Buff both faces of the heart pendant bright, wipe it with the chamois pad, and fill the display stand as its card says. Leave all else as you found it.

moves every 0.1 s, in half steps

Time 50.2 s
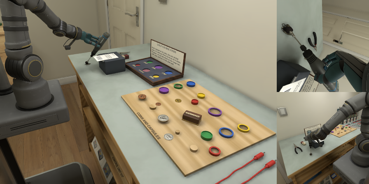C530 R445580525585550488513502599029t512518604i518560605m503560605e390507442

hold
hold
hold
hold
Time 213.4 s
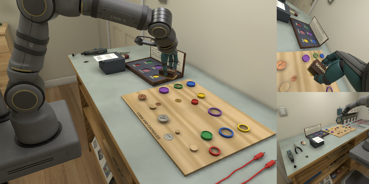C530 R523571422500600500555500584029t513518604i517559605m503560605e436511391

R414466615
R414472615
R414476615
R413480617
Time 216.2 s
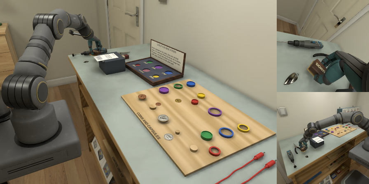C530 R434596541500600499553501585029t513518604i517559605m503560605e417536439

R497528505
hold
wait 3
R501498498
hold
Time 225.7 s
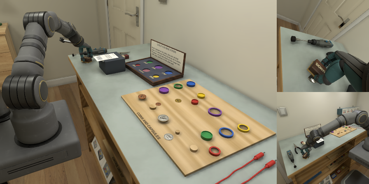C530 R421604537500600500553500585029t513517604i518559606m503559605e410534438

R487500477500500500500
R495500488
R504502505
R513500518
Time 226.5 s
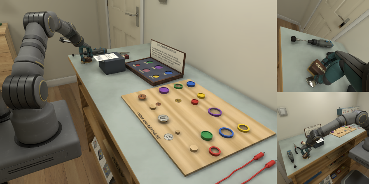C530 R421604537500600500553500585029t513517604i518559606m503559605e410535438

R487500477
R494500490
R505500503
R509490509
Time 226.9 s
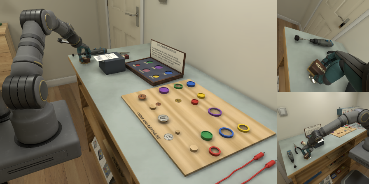C530 R419604535500600500553500585029t513517604i518559606m503559605e409533437

R513480509
R530474512
R553472520
R575476525
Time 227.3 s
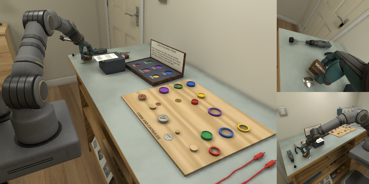C530 R423601537501600500553500585029t513517604i518559606m503559605e411534438

R580478528
R560482519
R535488510
hold
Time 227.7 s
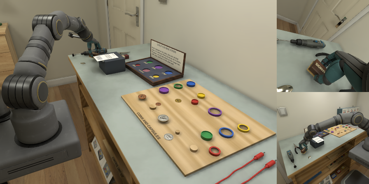C530 R433598541500600500553500585029t513517604i518559606m503559605e416537440

hold
hold
R467504477
R434508457
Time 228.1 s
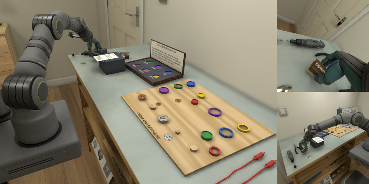C530 R432599540500600500553500585029t513517604i518559606m503559605e416537440

R413514443
R415516442
R436518454
R457516470
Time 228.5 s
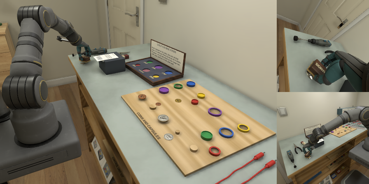C530 R419601532501600500553499585029t513517604i518559606m503559605e409529434

R477514483
R490512492
R497512496
R503512499
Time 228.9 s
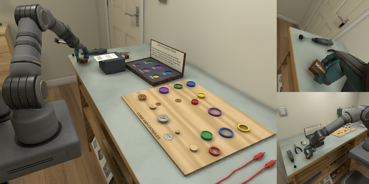C530 R417603531500600500553500585029t513517604i518559606m503559605e407528433

R508508507
R511504513
R506502506
R498502492
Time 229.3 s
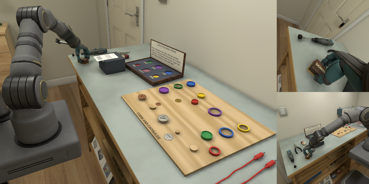C530 R418604532500600500553500585029t513517604i518559606m503559605e408530434

R491502479
R488502475
R495502488
R504502505
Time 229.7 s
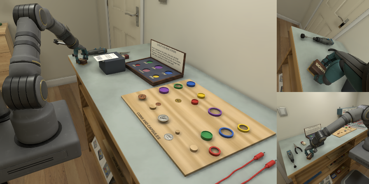C530 R416604529501600500553499585029t513517604i518559606m503559605e406528432

R514502517
R516502520
R509502509
R499502493
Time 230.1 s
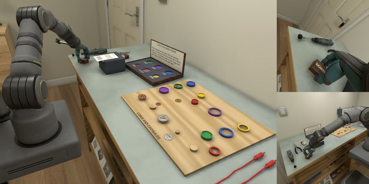C530 R418604532500600500553500585029t513517604i518559606m503559605e408530434

R490502481
R488502475
R493502487
R505502503
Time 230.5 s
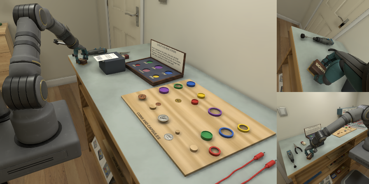C530 R416604529501600500553499585029t513517604i518559606m503559605e406528432

R514502517
R516502520
R509502509
R498502495
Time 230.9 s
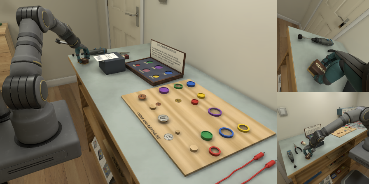C530 R418604532500600500553500585029t513517604i518559606m503559605e407530434

R490502481
R487502477t501516497i499489496
R493502487
R505502503
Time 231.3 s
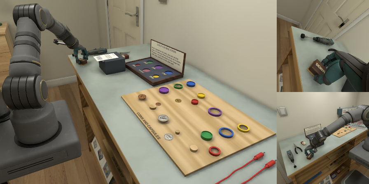C530 R416604529501600500553500585029t512517604i517558605m503559605e406528432

R514502517
R516502520
R509502509
R499502493
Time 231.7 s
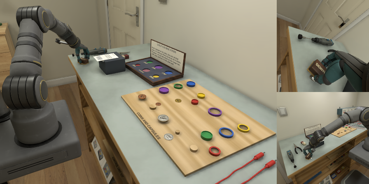C530 R417604532500600500553500585029t512517604i517558605m503558605e408530434

R490502481
R487502477
R495502488
R505502503
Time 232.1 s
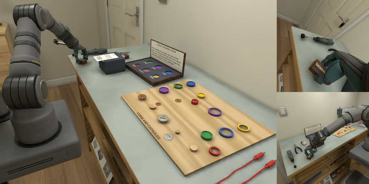C530 R416604529500600500553500585029t512517604i517558605m503558605e406528433

R514502517
R516502520
R509502509
R499502493
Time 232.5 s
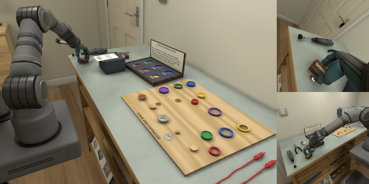C530 R418604532500600500553500585029t512517604i517558605m503558605e408530434

R490502481
R487502477
R495502488
R504500502
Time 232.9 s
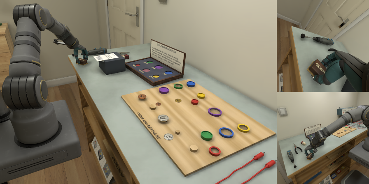C530 R416604529500600500553500585029t512517604i517558605m503558605e406528433

R509492509
R511482508
R530476512
R554472518
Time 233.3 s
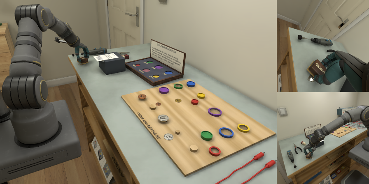C530 R418602531500600500553500585029t512516605i517558605m503558605e408528433

R575474525
R580476528i500490498m501495498
R559482521
R535490510
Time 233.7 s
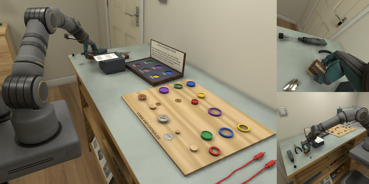C530 R429599535500600500553500585029t512517605i517558605m504559605e413531435

R514494503502500501500
hold
R501498498
hold
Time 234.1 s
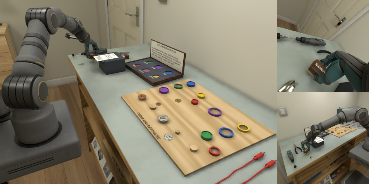C530 R430598535500600500553500585029t512517605i517558605m504559605e414531436

R493484485
R476454460
R474430427
R487422399
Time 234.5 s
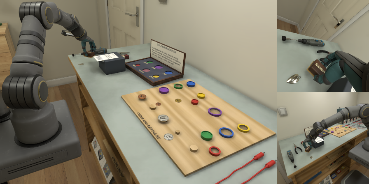C530 R427592529500600501553499585029t512517605i517558605m504559605e413526431

R510430382
R531442373
R546454370
R555462370
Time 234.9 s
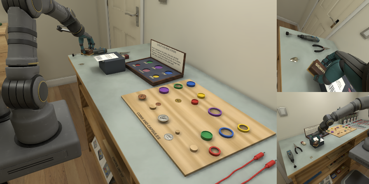C530 R431582510500600501553499585029t512517605i517558605m504559605e413513413

R564468371
R570472372
R574478374
R577482376
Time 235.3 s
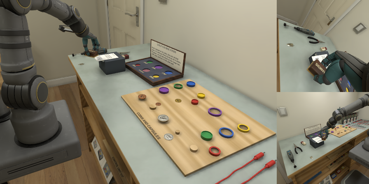C530 R442578490500600501553499585029t512517605i517558605m504559605e415507395

R579486377
R582486379
R584490380497502501500
R586492381
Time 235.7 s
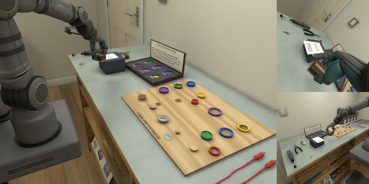C530 R454576471500600501553499585029t512517605i517558605m504559605e414507379

R587494383
R588496384e504514427
R590498385
R591502388
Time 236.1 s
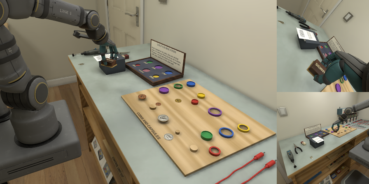C530 R467575455500600501554500584029t512517605i517558605m504559605e414509367

R593504389
R595506390
R598506392
R598510392
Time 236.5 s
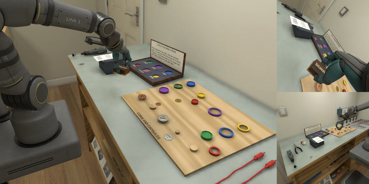C530 R483576435500600501554500584029t512517605i517558605m504559605e415511360

R599512395e532514474
R600514397e539516475
R603516399e549518477
R604520402
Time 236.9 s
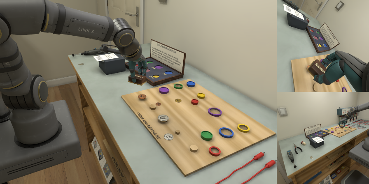C530 R497578421500600501554500584029t512517605i517558605m504559605e421514356

R607524404
R608528406500502500500
R611532410
R612538416
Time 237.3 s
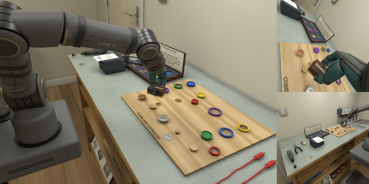C530 R514582406500600501554499584029t512517605i517558605m504559605e432519352

R613546423498502499500
R616554434
R613560448
R607566467
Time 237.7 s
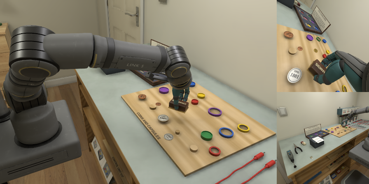C530 R532590394499600501554500584029t512517605i517558605m504559605e447529348

R586562485
R560548499
R534530505
hold
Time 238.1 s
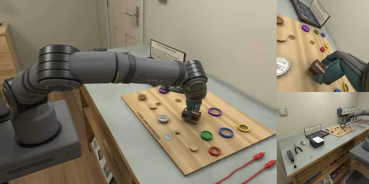C530 R543598393499600500554500584029t512517605i517558605m504559605e457538350

R505504503
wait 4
R501498503
hold
hold
hold
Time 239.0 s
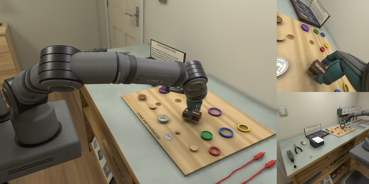C530 R544599393500600500555500584029t512517605i517558605m504559605e458539350

R500504500
R500508500
R500514500
R500516500
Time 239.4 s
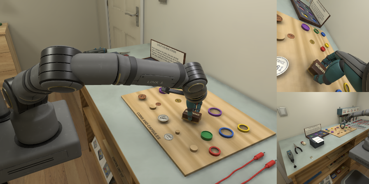C530 R544600393500600500555500584029t512517605i517558605m504559605e458539350

R500514500
R500510500
R500506500
hold
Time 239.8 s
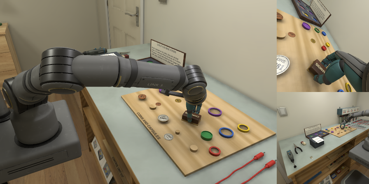C530 R544602393500600500555500584029t512517605i517558605m504559605e458540350

hold
Rt501513497i501493498m499496499
Rt500504500i500497500m500499500
Rt500499500i500501500m500501500
Rt500499500i499501500m501501500
Rt500498500i500502500m500502500
Rt500498500i500502500m500502500
Rt500495500i500506500m500506500
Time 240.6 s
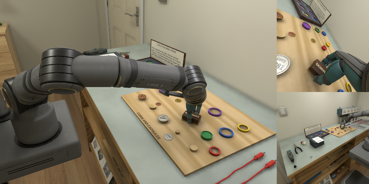C530 R544602393500600500555500584034t512514605i517561605m504561605e458540350

Rt500495500i500507500m500507500
Ri500506500
hold
Rt501500500
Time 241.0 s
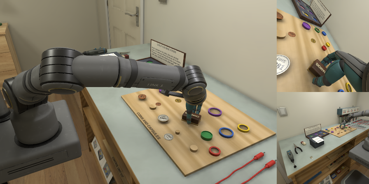C530 R544602393500600500555500584045t513510605i517568605m504568605e458540350

hold
R500498500
R500488500
R500474500
R500456500
R500448500
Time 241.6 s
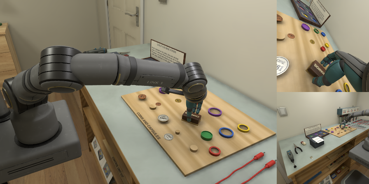C530 R544600393500600500555500584045t513510605i517568605m504568605e457539350

R500456500
hold
hold
hold
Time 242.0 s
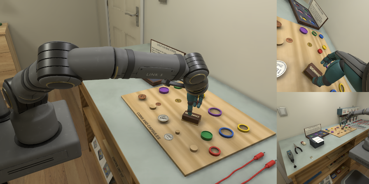C530 R544594393500600500555500584045t513510605i517568605m504568605e457537351

hold
hold
R502490501e501486503
R502474501e501470503
R502452501e499450502
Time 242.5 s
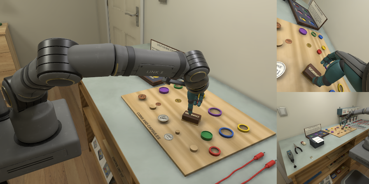C530 R544592393500600500555500584045t513510605i517568605m504568605e457536351

R500440500e499442502
R500436500e497440501
R500444500e500442500
R500460500e500456500
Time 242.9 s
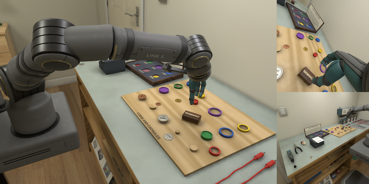C530 R544582393500600500555500584045t513510605i517568605m504568605e457526351

R500480500e501476498
hold
hold
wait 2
Rt500498500i500504500m500496499
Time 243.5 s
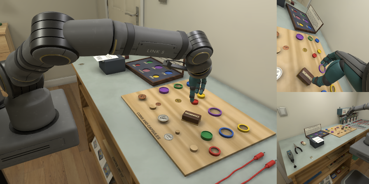C530 R544580393500600500555500584045t513510605i517568605m504568605e457523351

Rt500492501i499510501m500485491
Rt500485500i497515500m500473476
Rt500482499i496514499m501473464
Rt500487498i497511498m500485469
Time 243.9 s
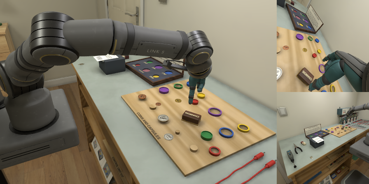C530 R544580393500600500555500584055t513494605i514585605m504539576e457523351

Rm500495482
Rm501499493
Rm501499496
hold
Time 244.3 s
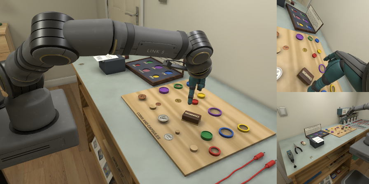C530 R544580393500600500555500584060t513490603i513588604m505537563e457523351

R500494500500502500500
R500484496499504497500
R499464490499508497500
R495444484500512496500
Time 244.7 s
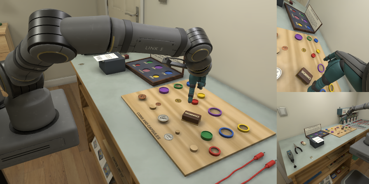C530 R544577392501600500557499582060t513490603i513588604m505536562e456522351

R491422479499514493500
R486404476500518491500
R479388475499522490500
R471376477497526489500
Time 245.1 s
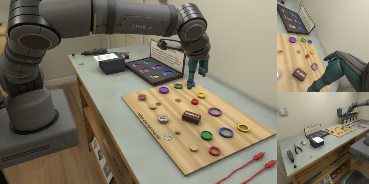C530 R542562388506600499565497576060t513490603i513588604m505536562e449515351

R462372482494528490500
R453374490493532492500
R445384500490534492500e415434551
R440400513487536495500
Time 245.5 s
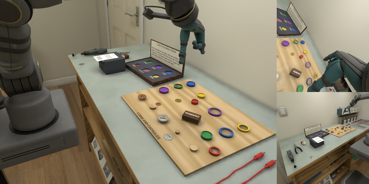C530 R534542386511599494577495564060t513490603i513588604m505536562e436504357

R438422525482538499500
R440454535479540505500
R446486544476542510500
R458510548475540512500e462474636
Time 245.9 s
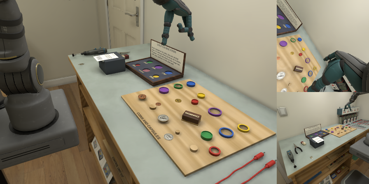C530 R526535390508598483588502548060t513490603i513588604m505536562e424495372

R480512557479530509500e484490637
R505502566485512506500e509502626
R530496578492494502500e533514607
R546500582496482503500e553522586
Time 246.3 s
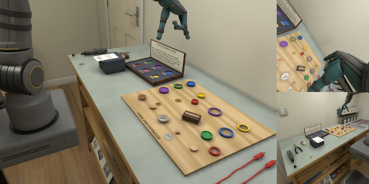C530 R524535400502596473592509538060t513490603i513588604m505536562e423494393

R559524585501476507500e571530571
R569552579503476511500e587538554
R576582569507478515500e600546539
R578608557512482520500e609554521
